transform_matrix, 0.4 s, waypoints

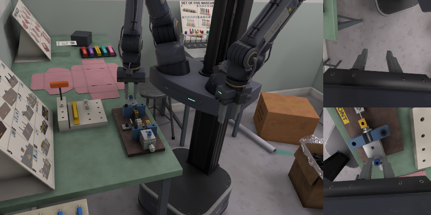R 342 -133 81, 0 0 -100, 72 -69 0, 23. L 282 276 147, 0 0 -100, -93 37 0, 44. Base. Camera 1020 579 633, -67 -53 -52, -66 75 7
right matrix: 0.694 0.720 0.000 0.342 0.720 -0.694 0.001 -0.133 0.001 0.000 -1.000 0.081; gripper: 0.023
left matrix: -0.370 -0.929 -0.001 0.282 -0.929 0.370 0.001 0.276 0.000 0.001 -1.000 0.147; gripper: 0.044
base: 0.000 0.000 0.000

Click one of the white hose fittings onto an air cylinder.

right matrix: 0.693 0.721 0.001 0.342 0.721 -0.693 0.001 -0.132 0.001 0.000 -1.000 0.086; gripper: 0.024
left matrix: -0.370 -0.929 -0.001 0.282 -0.929 0.370 0.000 0.276 0.000 0.001 -1.000 0.146
